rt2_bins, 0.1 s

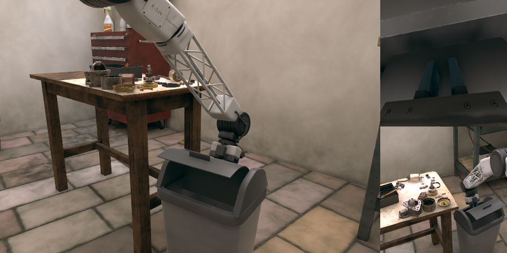R 1046 -122 425, -49 -7 -87, 15 -99 0, 20. Camera 305 -675 862, 70 66 -28, 69 -73 1

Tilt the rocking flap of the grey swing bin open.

0 127 128 128 128 128 128 200
